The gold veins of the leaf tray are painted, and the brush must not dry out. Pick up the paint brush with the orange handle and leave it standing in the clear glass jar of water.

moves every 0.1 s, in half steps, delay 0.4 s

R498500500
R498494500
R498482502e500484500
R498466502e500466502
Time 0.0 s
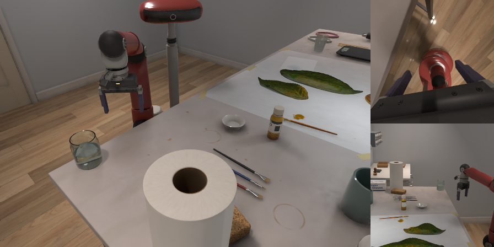C535 R445614430500600500400500497110e444588511

R498454500e500456500
R498446500e500456496
R498452500e500458498
R498458500e500458500
R498460502e500458502
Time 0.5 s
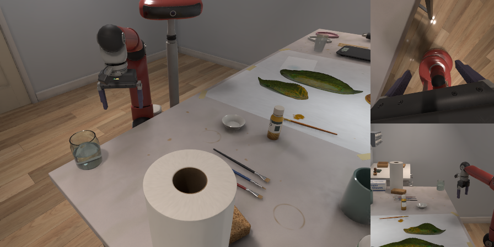C535 R445609430500600500400500497110e444584511

R500456502e500458500
R500458500e500458500
R498468500e500458504
R498484500e500470506
hold
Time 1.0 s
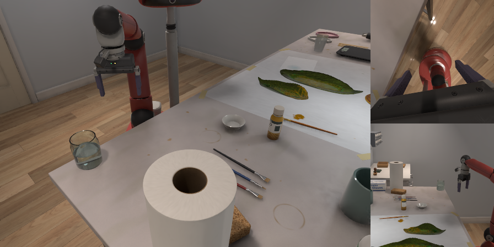C535 R445596430500600500400500497110e444573510

hold
hold
hold
R520494497498498498500
R545490493496494498493
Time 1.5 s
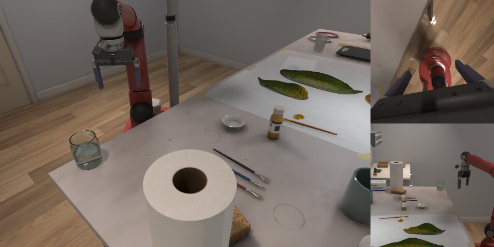C535 R445591430500600500400500497110e444564511

R573486486492488496500
R595484482490486493487
R605486480488484493500
R605488478488482493490
R605488480486482491500
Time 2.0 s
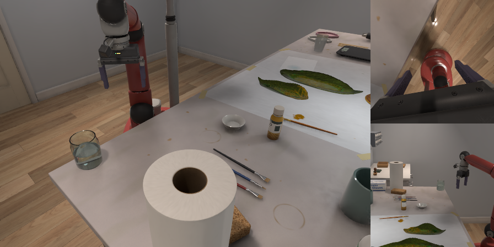C535 R454589428501600497400501493103e444564510

R605492480486482491490
R607494480486480491500
R607494480486480491489
R605496480484480491500
R607496480484480491490
